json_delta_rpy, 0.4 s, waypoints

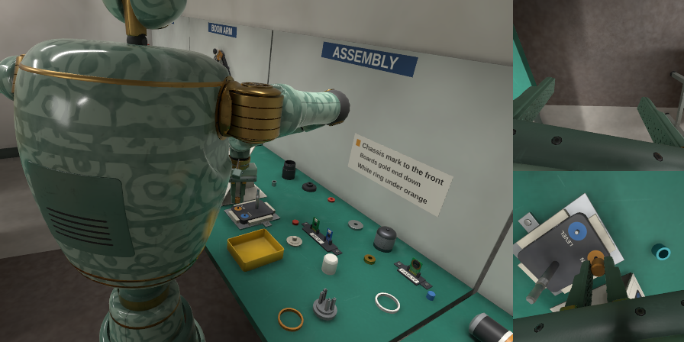R 356 -132 66, 0 -1 -100, -44 90 0, 17. L 401 400 180, 0 1 -100, -42 91 1, 110. Base. Camera -535 -384 623, 88 19 -44, 25 -97 8

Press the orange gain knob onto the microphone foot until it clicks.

{"right": {"position": {"x": 5.9, "y": -3.0, "z": 0.5}, "rotation": {"roll": -0.1, "pitch": -0.3, "yaw": -1.4}, "grip": 0.07}, "left": {"position": {"x": 0.0, "y": -0.1, "z": 0.2}}}
